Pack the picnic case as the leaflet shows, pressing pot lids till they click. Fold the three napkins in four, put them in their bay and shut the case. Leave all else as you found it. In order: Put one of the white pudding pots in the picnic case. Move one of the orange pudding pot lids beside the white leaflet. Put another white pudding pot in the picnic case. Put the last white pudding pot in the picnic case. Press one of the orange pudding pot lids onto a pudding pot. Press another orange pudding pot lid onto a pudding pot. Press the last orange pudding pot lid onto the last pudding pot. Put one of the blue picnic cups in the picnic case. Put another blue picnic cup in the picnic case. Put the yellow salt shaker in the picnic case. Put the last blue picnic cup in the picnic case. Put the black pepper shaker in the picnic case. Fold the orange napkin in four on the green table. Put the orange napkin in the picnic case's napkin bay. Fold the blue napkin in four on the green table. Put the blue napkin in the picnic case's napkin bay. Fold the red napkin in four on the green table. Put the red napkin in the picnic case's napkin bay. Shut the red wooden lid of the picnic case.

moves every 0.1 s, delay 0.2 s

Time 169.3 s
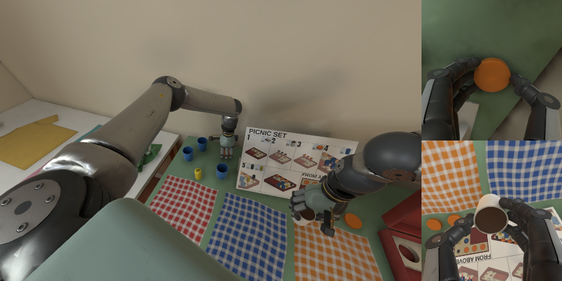C546 R575625288500600500407500537046t500466645i523520647m500530647r477521647e620514241 L522665384500600500503500600053t500536645i523475647m500466646r477475647e469555346 E532546

L498474498
L498472498
L498471498
L497472497500499500500
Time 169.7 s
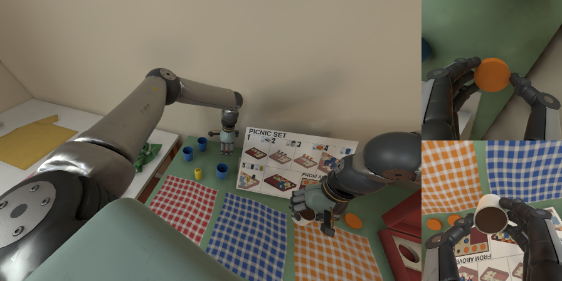C546 R575625288500600500407500537046t500466645i523520647m500530647r477521647e620515241 L522654384500600500502500600053t500536645i523475647m500466646r477475647e466549347 E532546

L495473494500497500500
L490474488500494500500e487485500
L486477481500490500500e480486500
L480482475500486500500e474489499
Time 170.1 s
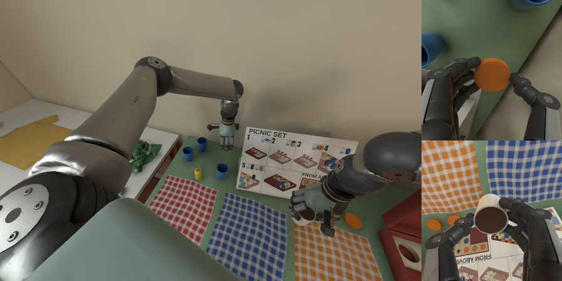C546 R575625288500600500407500537046t500466645i523520647m500530647r477521647e620515241 L520643381500600501498499600053t500536645i523475647m500466646r477475647e459542347 E532546

L476484471499484500500e469492498
L475484469499483500500e469497498
L476484468500482500500e470497497
L477487468500482501500e474490495
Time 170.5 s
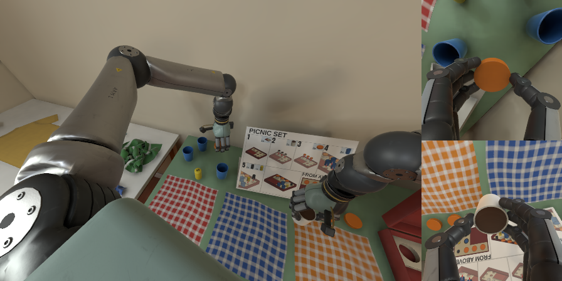C546 R575625288500600500407500537046t500466645i523520647m500530647r477521647e620514241 L510635370500600500475500597053t500536645i523475647m500466646r477475647e445537346 E532546

L479489468499482501500e478489494
L483492469499482500500e481496495
L485495470500482500500e483500496
L486496471500482500500
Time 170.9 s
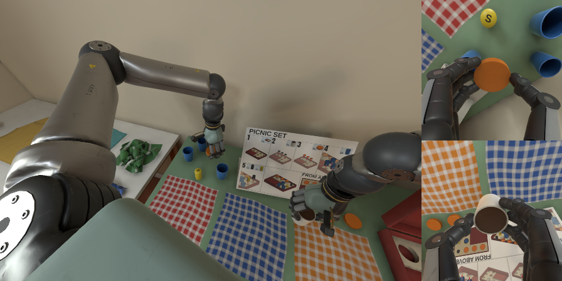C546 R575625288500600500407500537046t500466645i523520647m500530647r477521647e620515241 L501631356500600500449500586053t500536645i523475647m500466646r477475647e433534343 E532546

L487497471499483500500e489495495
L488497470499483500500e492492495
L488496471500482501500e492497497
L488497471500482501500e491501498
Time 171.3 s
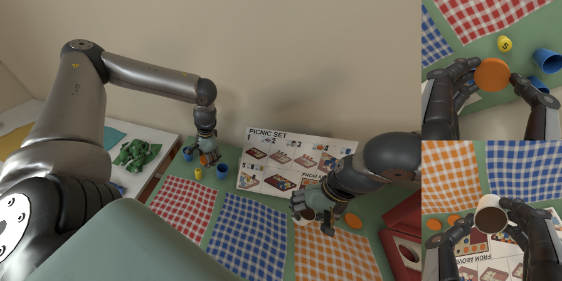C546 R576625288500600500407500537046t500466645i523520647m500530647r477521647e620515241 L496630344500600500428500569053t500536645i523475647m500466646r477475647e427532341 E532546

L489498473500484500500e492501497
L490497477500487500500e493500497
L492498481499489500500e495500498
L495498486499491500500
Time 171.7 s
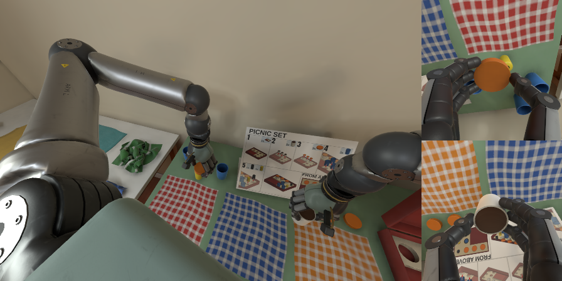C546 R576625288500600500407500537046t500466645i523520647m500530647r477521647e620515241 L491629333500600501413500550053t500536645i523475647m500466646r477475647e423533340 E532546

L496499490500494500500
L498499494
hold
hold
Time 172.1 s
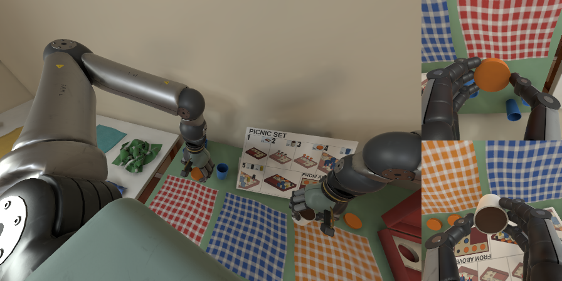C546 R576625288500600500407500537046t500466645i523520647m500530647r477521647e620515241 L489629328500600500409500541053t500536645i523475647m500466646r477475647e421533339 E532546

hold
B501496500
B502490500
B503483500
B504476499
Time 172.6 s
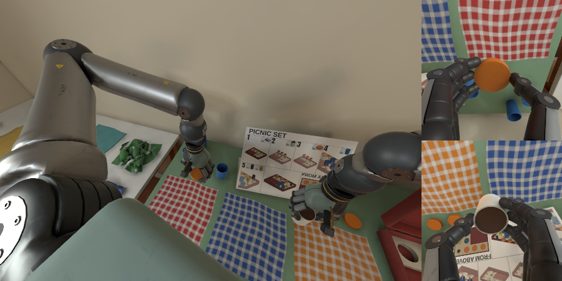C546 R576625288500600500407500537046t500466645i523520647m500530647r477521647e621515241 L489629328500600500409500541053t500536645i523475647m500466646r477475647e422533339 E532546

B505469499
B506463499
B507457499
B508451499
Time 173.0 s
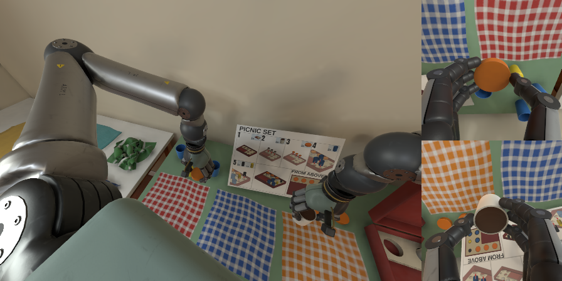C546 R576625288500600500407500537046t500466645i523520647m500530647r477521647e621515241 L490629328500600500409500542053t500536645i523475647m500466646r477475647e422533339 E532546

B509446499
B510442499
B510439499
B511435499
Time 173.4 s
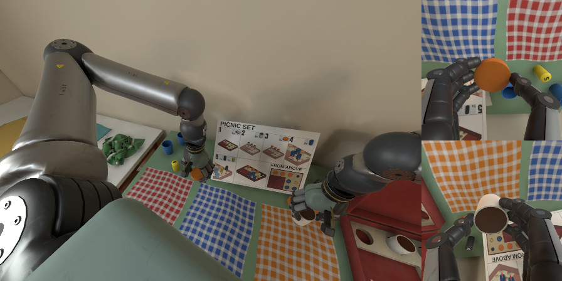C546 R576625288500600500407500537046t500466645i523520647m500530647r477521647e621515241 L489629328500600500409500541053t500536645i523475647m500466646r477475647e422533339 E532546

Ri500493497m500492498r500493498 B512432499
B512431499
B512429498
B511430498
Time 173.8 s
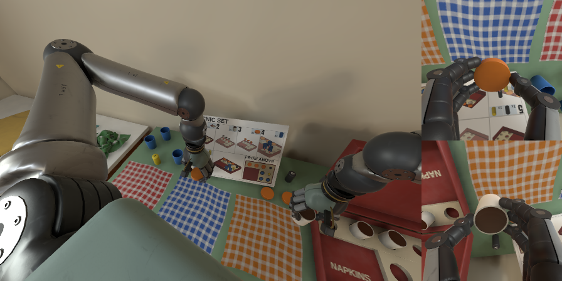C546 R576625288500600500407500537046t500466645i523519647m500530647r477521647e620515241 L489629328500600500409500542053t500536645i523475647m500466646r477475647e422533339 E532546

B511430499
B512431499
B512434499
B511436499
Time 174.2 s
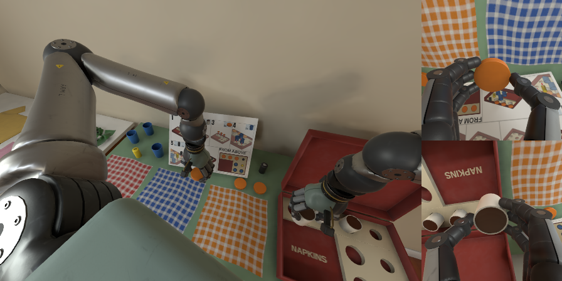C546 R576625288500600500407500537046t500466645i523519646m500530647r477521647e620515242 L489629328500600500409500541053t500536645i523475647m500466646r477475647e421533339 E532546

B510440499
B509445499
B508449499
B508454499
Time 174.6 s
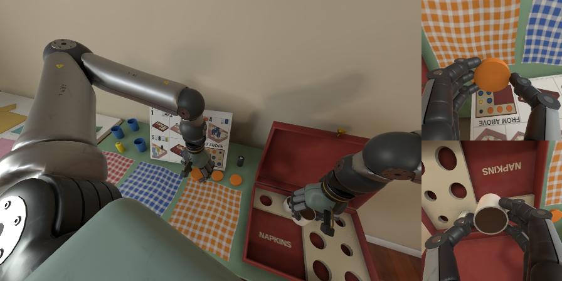C546 R575625288499600500407500537046t500466645i523519646m500530647r477521647e619515242 L489629328500600500409500541053t500536645i523475647m500466646r477475647e420533339 E532546

B507460499
B505466499
B504473499
B504480500
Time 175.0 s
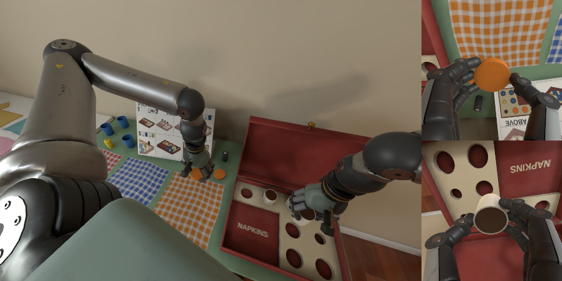C546 R575625288499600500407500537046t500466645i523519646m500530647r477521647e619515242 L489629328500600500409500541053t500536645i523475647m500466646r477475647e420533339 E532546

B503487500
B501493500
hold
hold
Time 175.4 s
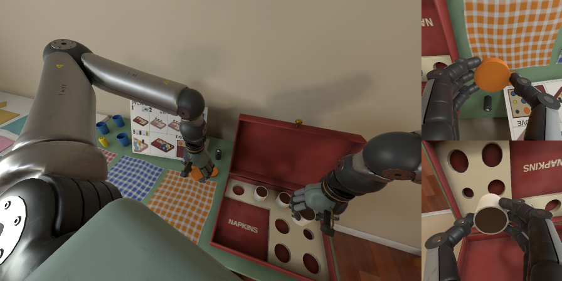C546 R575625288500600500407500537046t500466645i523519646m500530647r477521647e619515242 L489629328500600500409500541053t500536645i523475647m500466646r477475647e420533339 E532546

hold
hold
hold
R496500502
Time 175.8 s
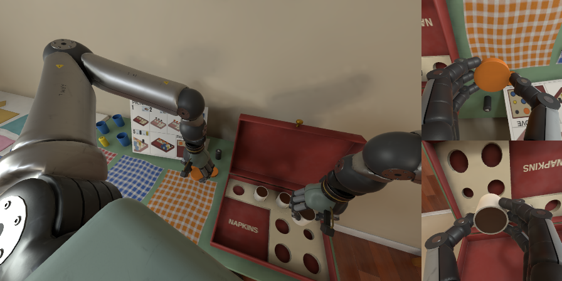C546 R576625288500600500407500537046t500466645i523519646m500530647r477521647e620515241 L489629328500600500409500542053t500536645i523475647m500466646r477475647e421533339 E532546

R490501507
R484502512500499500500
R480503516
R475505520500499500500
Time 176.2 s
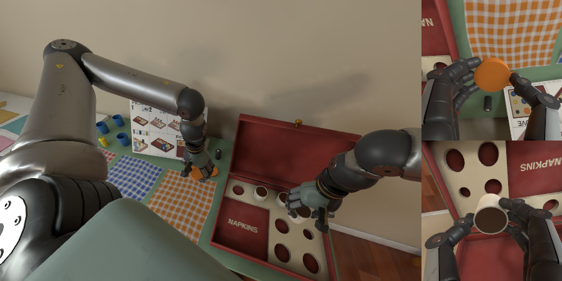C546 R572626291500600500407500536046t500466645i523519646m500530647r477521647e617515246 L489629328500600500409500541053t500536645i523475647m500466646r477475647e421533339 E532546

R472506523501499500500e476505530
R471506525501499500500i500494499e474505529
R469505526501498500500e473507529
R469506525e472510528
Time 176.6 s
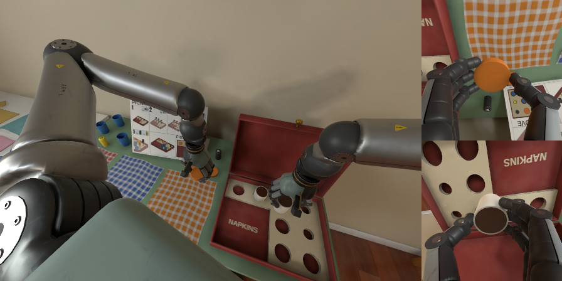C546 R560629302500600500406500535046t500466645i523519646m500530647r477521647e607517258 L489629328500600500409500541053t500536645i523475647m500466646r477475647e421533339 E532546

R470506524500499500500e471510526
R470506525500498501500e470510524
R470507525
R475510522501499500500
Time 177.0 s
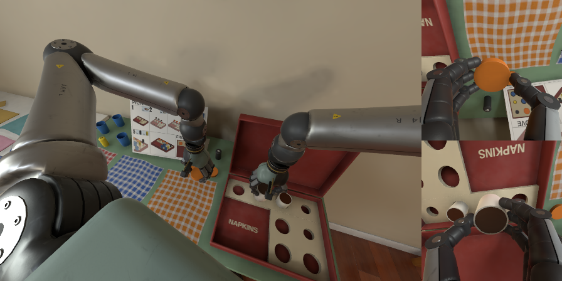C546 R546632313500600499405500532046t500466645i523519647m500530647r477521647e594522270 L489629328500600500409500541053t500536645i523475647m500466646r477475647e421533339 E532546

R480513520
R486517517
R489520514
R492520511
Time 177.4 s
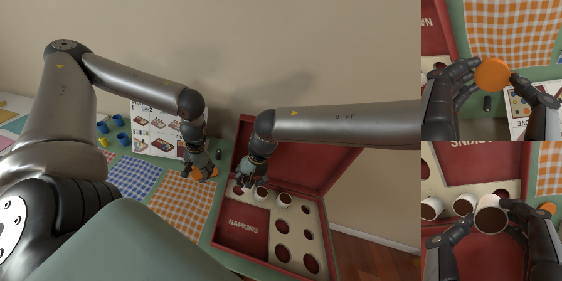C546 R537639323500600500405500531046t500466645i523519647m500530647r477521647e584528277 L489629328500600500409500541053t500536645i523475647m500466646r477475647e422533339 E532546

R495518507
R497514503
R498511500
R500505499
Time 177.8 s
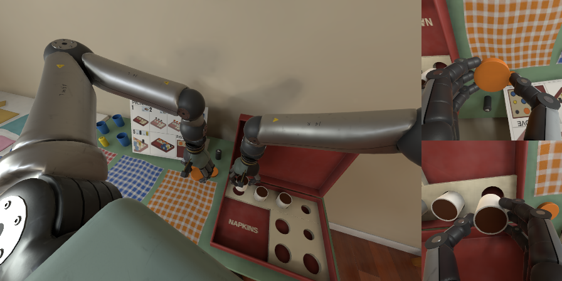C546 R534647327500600500405500531046t500466645i523519647m500530647r477521647e579535281 L489629328500600500409500541053t500536645i523475647m500466646r477475647e422533339 E532546

hold
hold
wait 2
R501499498
R502499498
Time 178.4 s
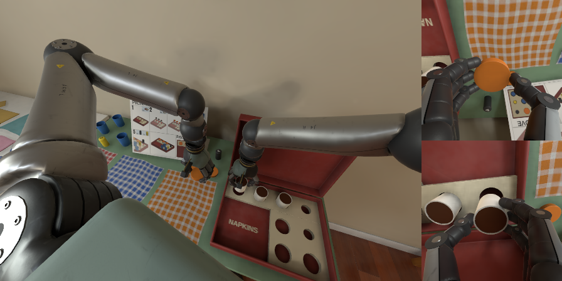C546 R534649327500600500405500531046t500466645i523519647m500530647r477521647e579536281 L489629328500600500409500541053t500536645i523475647m500466646r477475647e422533339 E532546

hold
hold
hold
R498501497e495499501
R497504496
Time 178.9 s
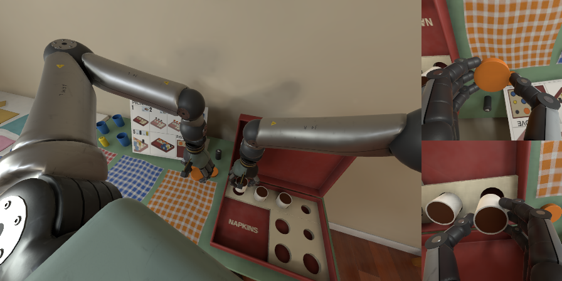C546 R534649327500600500405500531046t500466645i523519647m500530647r477521647e579536281 L489629328500600500409500541053t500536645i523475647m500466646r477475647e422533339 E532546

R497505496
R498506497
R500507498
R500507499
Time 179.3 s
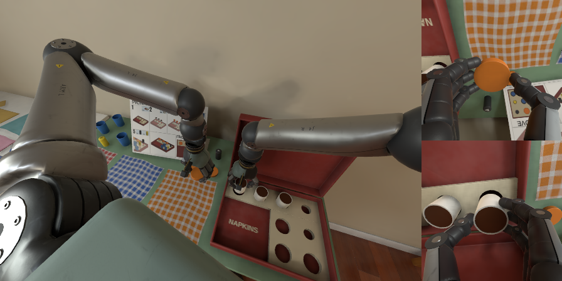C546 R533650326500600500405500531046t500466645i523519647m500530647r477521647e578537282 L489629328500600500409500541053t500536645i523475647m500466646r477475647e422533339 E532546

R500506499
R500506498e500511502
R501507498e501514502
R501506499e503513501
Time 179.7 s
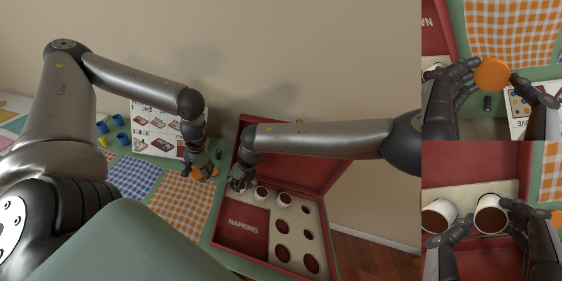C546 R533654326500600500405500531046t500466645i523519647m500530647r477521647e578540282 L489629328500600500409500541053t500536645i523475647m500466646r477475647e422533339 E532546

R500503499
hold
hold
Rt500510498i500495498m500494499r500495499
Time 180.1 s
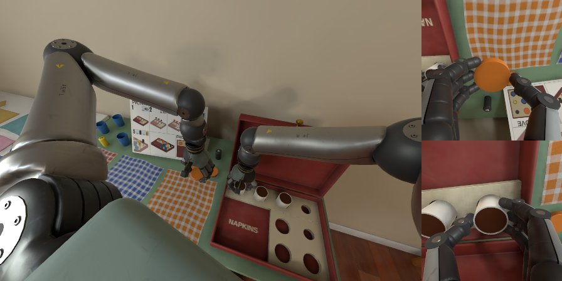C546 R533656326500600500405500531046t500466645i523519647m500530646r477521647e579543282 L489629328500600500409500542053t500536645i523475647m500466646r477475647e422533339 E532546

Rt500503500i500498500m500498500r500498500
Rt500499500i500501500m500501500r500501500
hold
Ri500501500m500501500r500501500
Rt500499500i500502500m500501500r500501500
Rt500497500i500504500m500503500r500504500
Rt500493500i500510500m500507500r500510500
Rt500490500i500514500m500509500r500516500
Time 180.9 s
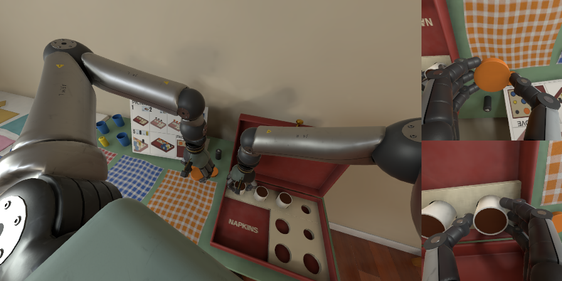C546 R533656326500600500405500531051t500463645i523522647m500532647r477523647e579543282 L489629328500600500409500541053t500536645i523475647m500466646r477475647e422533339 E532546

Rt500493500i500515500m500507500
Rt500497500m500503500
Rt500501500
Rt500502500m500499500
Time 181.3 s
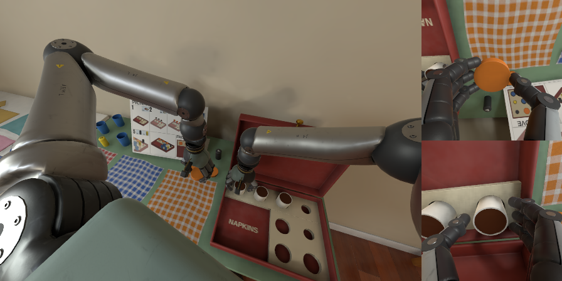C546 R533656326500600500405500531066t500456645i523536647m500540647r477538647e579543282 L489629328500600500409500541053t500536645i523475647m500466646r477475647e422533339 E532546

Rt500503500
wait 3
R501493498t500499500i500503500m500502500r500502500
R501486498t500495500i500506500m500506500r500506500
R501479498t500492500i500509500m500509500r500509500
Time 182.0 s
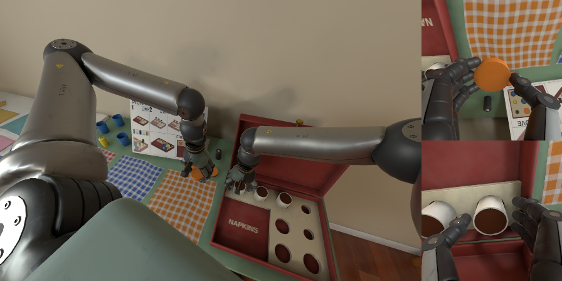C546 R533656326500600500405500531063t500458645i523539647m500539647r477539647e579543282 L489629328500600500409500541053t500536645i523475647m500466646r477475647e422533339 E532546

R502475497500499500500t500490500i500510500m500510500r500510500
R508474493500497500500
R514477488500496500500
R523481481500494500500
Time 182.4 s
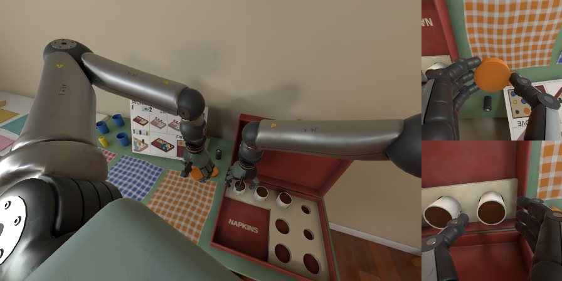C546 R534647325500600501405500530079t500451645i523548647m500548647r477548647e583536280 L489629328500600500409500541053t500536645i523475647m500466646r477475647e422533339 E532546

R529484476500492500500e527481483
R534485472500490500500e529480479
R536485470499490500500e532482475
R537485470499490500500e531484473
